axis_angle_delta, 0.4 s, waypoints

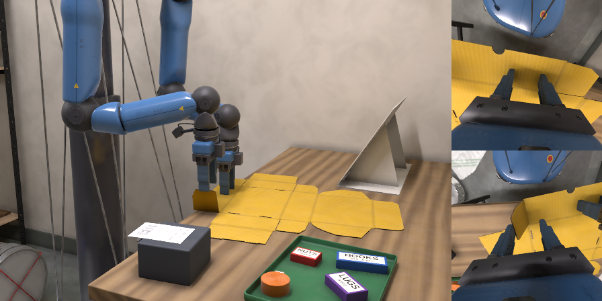R 324 -89 85, 0 7 -100, -13 99 7, 52. L 301 95 15, 1 0 -100, -14 99 0, 50. Base. Camera 851 -1165 454, -39 89 -23, 91 41 1

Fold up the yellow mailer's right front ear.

right position: -0.4 4.5 -0.4; rotation: 0.99 0.16 0.04 9.6; gripper: 5.0
left position: 0.0 0.0 -1.6; rotation: -0.28 0.96 0.00 0.3
base: 0.0 0.0 0.0
